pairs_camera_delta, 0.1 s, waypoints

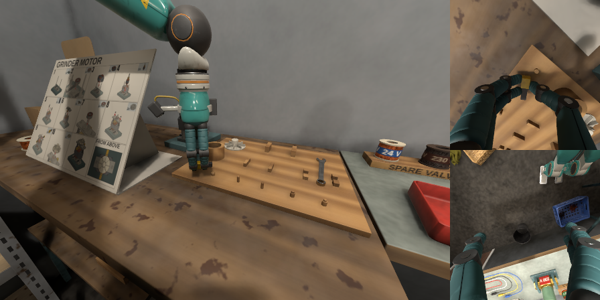R 393 81 -186, 0 92 39, -72 -27 64, 126, tips 0 -75 146, 12 74 147, -12 74 147. L -58 25 353, 0 92 39, -15 -38 91, 8, tips 0 14 145, 12 -11 147, -12 -12 146. Base. Head 44 23. Camera 198, 0 -92 -39

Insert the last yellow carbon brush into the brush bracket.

R: position x=+0 y=+1 z=+0 | L: position x=+25 y=-1 z=-36 rotation rx=+0.0 ry=+15.3 rz=+6.4 grip=-8 thumb thumb_x=+0 thumb_y=-10 thumb_z=-4 index index_x=+0 index_y=+8 index_z=-3 middle middle_x=+0 middle_y=+7 middle_z=-3 | base forward=-1 left=+0 turn_left=+0.0 | head pan=+0.1 tilt=-0.7
